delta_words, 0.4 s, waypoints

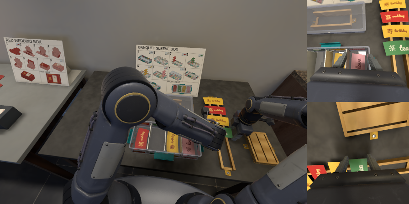R 414 628 332, 0 100 0, -20 0 -98, 58. L 186 576 318, 0 83 56, 97 13 -19, 66. Base. Camera 655, 0 76 65, 100 0 0

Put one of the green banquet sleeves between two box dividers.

R left 1 up 9 away 1 tipaway 0 close 6 L up 5 tipaway 0 B500500500
